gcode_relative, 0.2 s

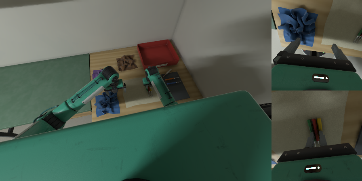R 536 -220 27, 0 -1 -100, -1 -100 1, 18. L 478 46 150, -1 0 -100, 0 -100 0, 110. Base. Head -12 62. Camera 118 -14 832, 45 -10 -89, -21 -98 0

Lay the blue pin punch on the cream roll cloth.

T1 G91 G1 X0.4 Y-1.9 Z10.3
